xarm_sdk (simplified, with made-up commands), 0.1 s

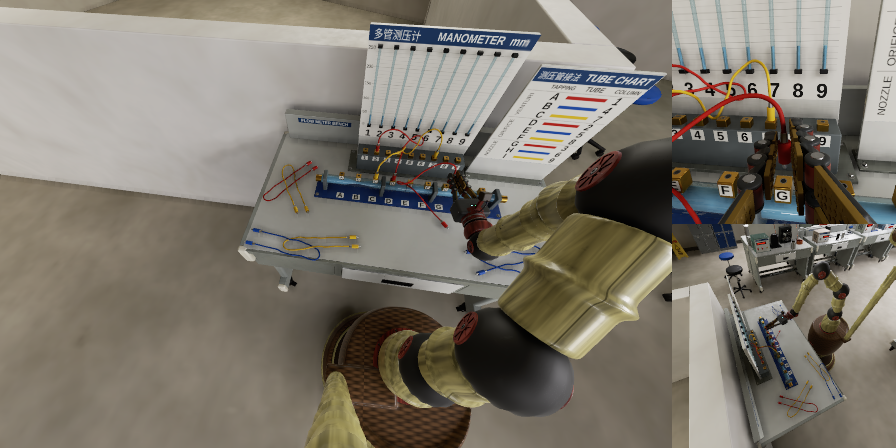R 608 -168 144, 99 8 -13, 8 -100 2, 12. Base. Camera 41 196 748, 49 5 -87, 10 -100 0
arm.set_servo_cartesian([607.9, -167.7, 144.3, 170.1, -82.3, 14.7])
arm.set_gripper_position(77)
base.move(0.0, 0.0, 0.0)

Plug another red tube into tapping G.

arm.set_servo_cartesian([608.9, -166.3, 131.4, 170.6, -82.4, 14.1])
arm.set_gripper_position(0)
base.move(0.2, 0.0, 0.0)
